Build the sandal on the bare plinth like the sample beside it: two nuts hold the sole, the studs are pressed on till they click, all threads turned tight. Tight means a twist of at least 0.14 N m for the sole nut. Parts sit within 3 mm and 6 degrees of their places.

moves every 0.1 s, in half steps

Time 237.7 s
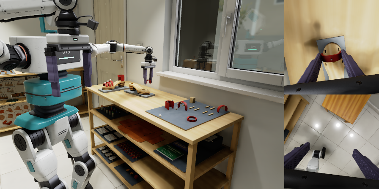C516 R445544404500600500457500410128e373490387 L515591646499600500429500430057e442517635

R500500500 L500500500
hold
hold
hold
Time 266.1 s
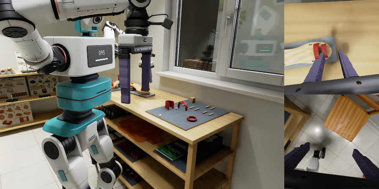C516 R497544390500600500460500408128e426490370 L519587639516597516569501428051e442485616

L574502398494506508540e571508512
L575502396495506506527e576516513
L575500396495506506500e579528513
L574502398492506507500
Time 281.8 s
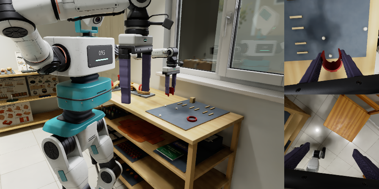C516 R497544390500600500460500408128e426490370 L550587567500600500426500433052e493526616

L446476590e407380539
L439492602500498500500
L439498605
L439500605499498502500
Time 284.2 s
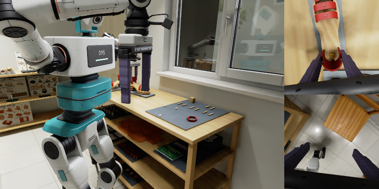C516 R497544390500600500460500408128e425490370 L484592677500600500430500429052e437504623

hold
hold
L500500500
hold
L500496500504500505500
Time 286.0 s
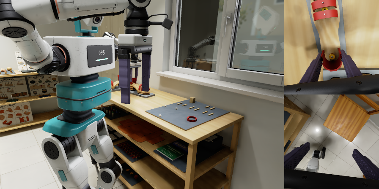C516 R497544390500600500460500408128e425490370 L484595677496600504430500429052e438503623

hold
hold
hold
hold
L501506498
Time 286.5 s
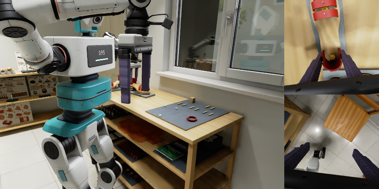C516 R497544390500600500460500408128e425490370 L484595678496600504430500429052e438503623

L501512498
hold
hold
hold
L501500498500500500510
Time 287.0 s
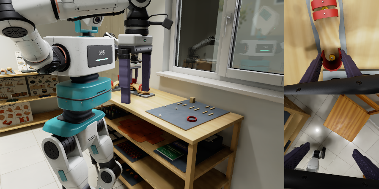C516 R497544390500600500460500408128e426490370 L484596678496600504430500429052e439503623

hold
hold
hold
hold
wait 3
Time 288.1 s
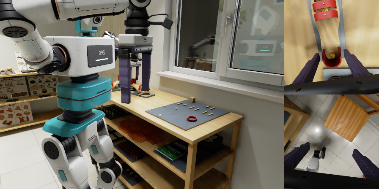C516 R497543390500600500460500408128e426490370 L484591677496600504430500429074e438501622

L516412472498506499500
L535438438497514500500e485466483
L554472408499522502500e488474486
L562494394497524500500
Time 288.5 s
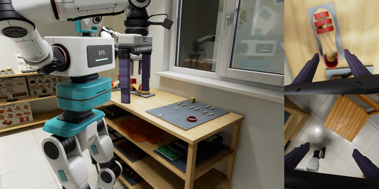C516 R497544390500600500460500408128e426490370 L489578668496600504425500434074e435493618

L563500389497524500500
L564502390497524500500
L564502390496524499500
L564502390496524499500
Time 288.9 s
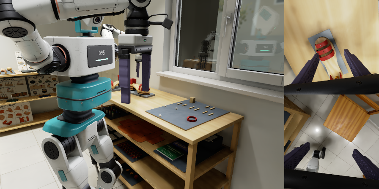C516 R497544390500600500460500408128e426490370 L505577641497600504413499451074e439489617

L563502389496526499500
L564502388497526500500e546510513
L564500390497524500500
L564500390496524499500
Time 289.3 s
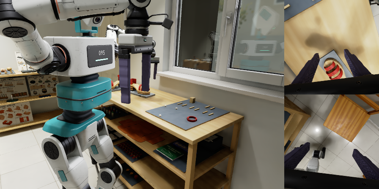C516 R497544390500600500460500408128e426490370 L519577617497600503405498469074e449490620

L563500392497524498500
L563502392498524499500
L564502390497524500500
L564502390496526499500
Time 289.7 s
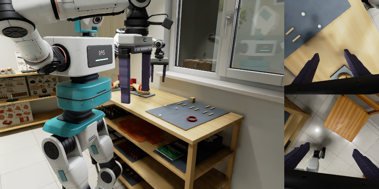C516 R497544390500600500460500408128e426490370 L533577593497600503401498487074e467497622

L563500392497524498500
L557500400498522499500
L552500409498520499500
L555502409498520499500e608642442
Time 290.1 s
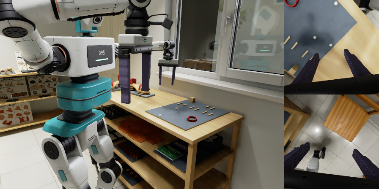C516 R497544390500600500460500408128e425490370 L546577572498600502400498504074e490521618

L560502400498522499500e608612419
L564500388498526499500e600560410
L564500388500526497500e588514412
L563500389500526497500e576488415
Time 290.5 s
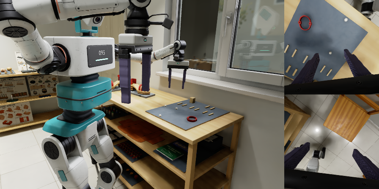C516 R497544390500600500460500408128e426490370 L559578549498600501402498521074e512536600

L564500390500526497500e569470414
L563504392498524499500e559462414
L563508395497522498500e548474411
L552528413498520496500e534500420
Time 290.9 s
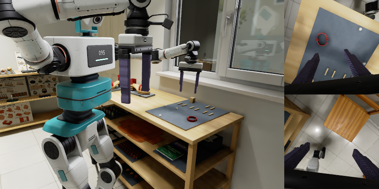C516 R497544390500600500460500408128e426490370 L573578525499600501408498539074e526530579

L533562444498514496500e516524449
L517588475e502530484
L508600493e493538502
L502598501498500499500
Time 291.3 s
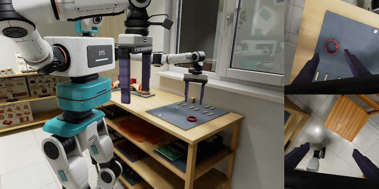C516 R497544390500600500460500408128e426490370 L578594518500600501410499544074e528536572

L499588502
L500570500
L500550500
L500530500
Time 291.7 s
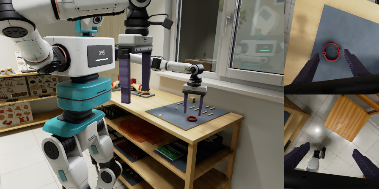C516 R497544390500600500460500408128e425490370 L578610518500600500410500545074e526542572

hold
L500502500
L500500500
hold
L502506501
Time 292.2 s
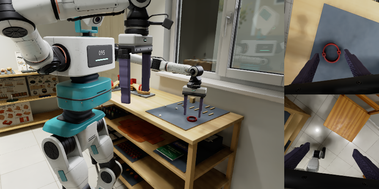C516 R497544390500600500460500408128e426490370 L578611518500600500410500545074e526543572

L503516502500498500500
L502524501
L503522500
L502520501
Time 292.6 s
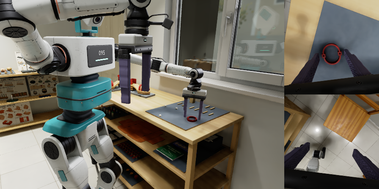C516 R497544390500600500460500408128e426490370 L578615518500600500410500544074e526544571

L500518500
L500514500
L500506500
hold
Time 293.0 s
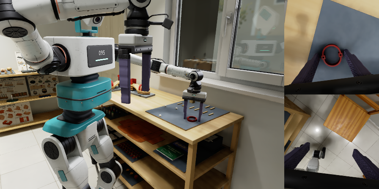C516 R497544390500600500460500408128e426490370 L578618518500600500410500544074e526545571

L500500500500500500460
L500500500500500500460
L500500500500500500460
hold
L500500500500498500460
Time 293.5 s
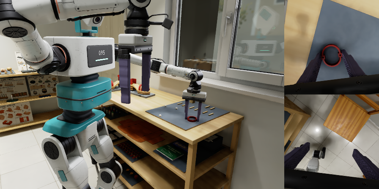C516 R497544390500600500460500408128e426490370 L578618518500600500410500544059e526545571

L500500500500500500490
L500500500500500500490
L500500500500500500490
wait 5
L500476500
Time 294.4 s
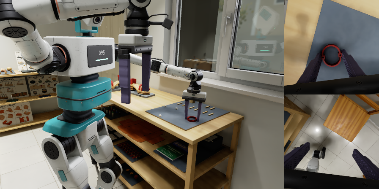C516 R497544390500600500460500408128e426490370 L578618518500600500410500544059e526545571

L500446500
L500416500
L500402500
L500392500
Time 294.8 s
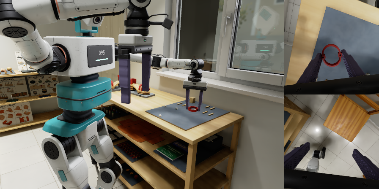C516 R497544390500600500460500408128e426490370 L578599518501600500410501544059e527539573

L495394506
L481410531502492501500
L465434562502486501500
L451464586499482502500
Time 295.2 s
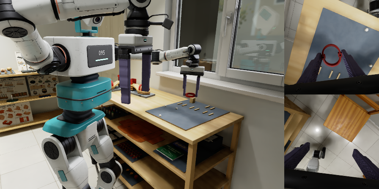C516 R497544390500600500460500408128e426490370 L573581527501600500407501537059e526532580

L442488602499478502500
L437502608500476503500
L435504607500476503500
L437502605500476503500
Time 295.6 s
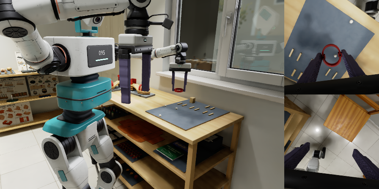C516 R497544390500600500460500408128e425490370 L561581547501600500403501522059e511530602

L435502607500476503500
L437502608499476502500
L438500606499476502500
L438500606500476503500
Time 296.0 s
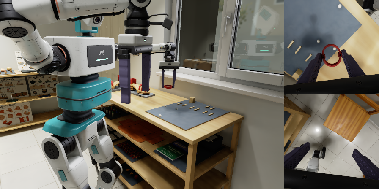C516 R497544390500600500460500408128e426490370 L545581573500600500400500502059e490521619

L437500605502476501500
L437500605500476500500e388458530
L437500608500476500500e393464518
L440500608500476500500e397468509
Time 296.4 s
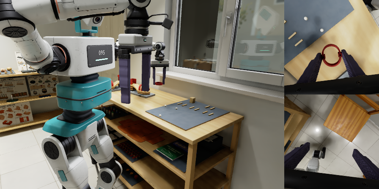C516 R497544390500600500460500408128e425490370 L533581593501600500401501486059e465511625

L438500606502476501500
L438498606502476501500
L437500608502478501500
L438500606500478500500
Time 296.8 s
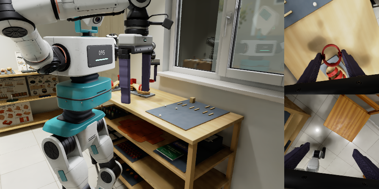C516 R497544390500600500460500408128e425490370 L520581617501600500405501469059e445505624

L438500606500476500500e439496488
L438498606502476501500e450502489
L438500606502476501500e460502489
L438500606502476501500e469500491
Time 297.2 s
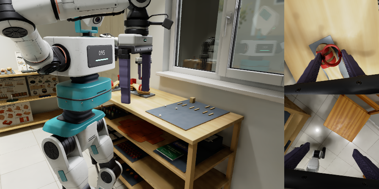C516 R497544390500600500460500408128e425490370 L504581643500600499413500450059e433505622

L438500606502476501500e479502494
L438500606502476501500e485506496
L441500603502478501500
L446500592503480500500
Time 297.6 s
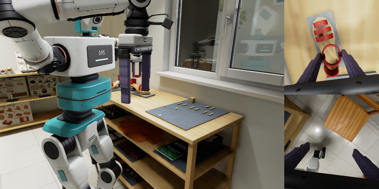C516 R497544390500600500460500408128e425490370 L492581663500600499422500437059e430507621

L455500581503482500500
L467506563502486501500
L477514543502490501500
L487520523
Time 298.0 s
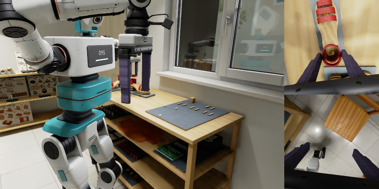C516 R497544390500600500460500408128e425490370 L483583677500600500430500429059e433508622

L497520508
L502512501
L501504498
hold
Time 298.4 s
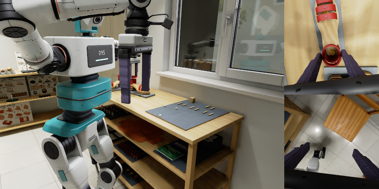C516 R497544390500600500460500408128e425490370 L483585678500600500430500429059e433510623

hold
L500504500
L500510500
L501512498
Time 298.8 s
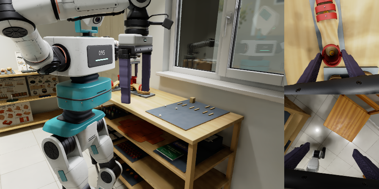C516 R497544390500600500460500408128e426490370 L483587678500600500430500429059e433510623

L501510498
L500510500
L500514500
hold
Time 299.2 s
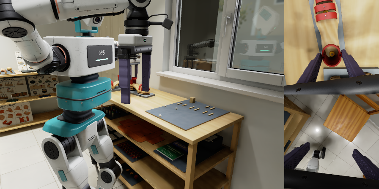C516 R497544390500600500460500408128e425490370 L483589678500600500430500429059e433511623

hold
hold
L501500498500500500510
hold
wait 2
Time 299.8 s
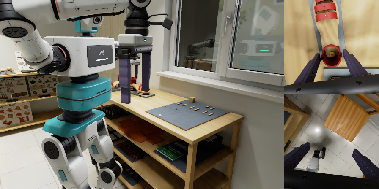C516 R497544390500600500460500408128e426490370 L483589678500600500430500429069e433511623

hold
hold
L499496502
L500474500
L502448491500504500460e494482495
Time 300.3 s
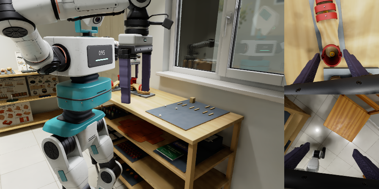C516 R497544390500600500460500408128e426490370 L484587678500600500430500429069e433510623

L512440459500516500500e479476489
L524450423500530500500e467476484
L532470396500540500500
L538490382499544502500
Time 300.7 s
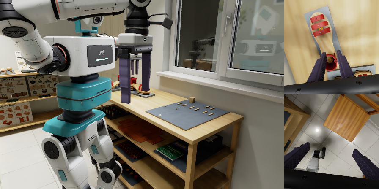C516 R497543390500600500460500408128e426490370 L488576663500600501417501444029e426505619

L540500377499546502500
L540502377497548500500
L540502377497548500500e500502500
L541502375497548500500e511504506
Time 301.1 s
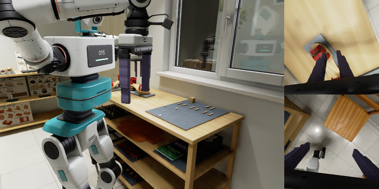C516 R497544390500600500460500408128e426490370 L497576637500600502403500477029e424503618

L539502374497548500500e521508511
L539500374497548500500
L541500375496548499500
L541502375497548500500
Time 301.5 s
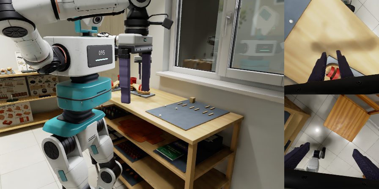C516 R497543390500600500460500408128e426490370 L504576613500600502400500508029e431503621

L541502375497548500500
L541502375497548500500
L539502374497548500500e612530518
L538502375497548500500
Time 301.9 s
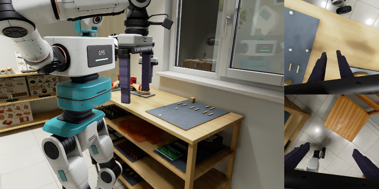C516 R497544390500600500460500408128e426490370 L514577583499600501412499547029e453507625

L540500377498548499500
L540500377498546499500
L540500377497546500500
L540502377497548500500
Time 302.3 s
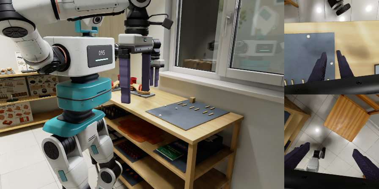C516 R497544390500600500460500408128e426490370 L522576559500600501431499572029e486519620

L538506378498548499500
L535514386498544499500e612554410
L525544418500530500500
L515574454498518499500
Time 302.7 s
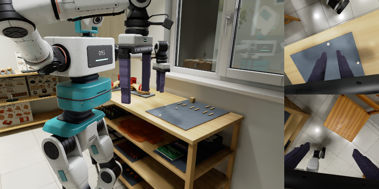C516 R497544390500600500460500408128e426490370 L530579534500600500458499591029e510532603

L505594481
L501600496498502499500
L499594502
L499582502
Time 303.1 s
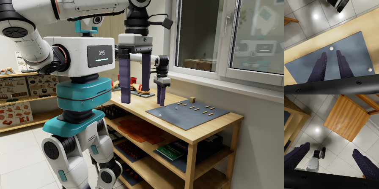C516 R497543390500600500460500408128e426490370 L531599530500600501463499593029e510538602

L499562502
L499542502
L500520500
L500506500
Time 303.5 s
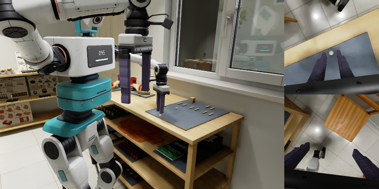C516 R497544390500600500460500408128e426490370 L531611531500600500463500593029e509541602

hold
hold
L503510500
L504522498
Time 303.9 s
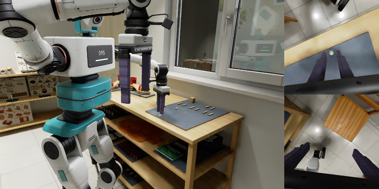C516 R497544390500600500460500408128e426490370 L531613530500600500463500593029e508541602

L501524498
L498520499
L500518500
L500518500
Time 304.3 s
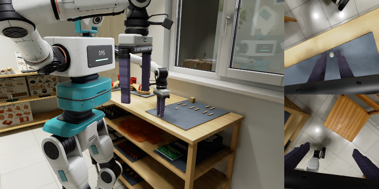C516 R497544390500600500460500408128e426490370 L531617530500600500463500593029e508543602

hold
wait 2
L500500500500500500471
hold
hold
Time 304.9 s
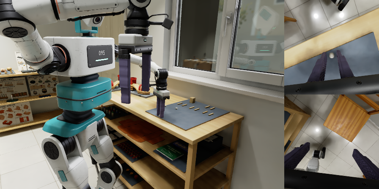C516 R497544390500600500460500408128e426490370 L531618530500600500463500593029e508543601

hold
hold
hold
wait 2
L500474500
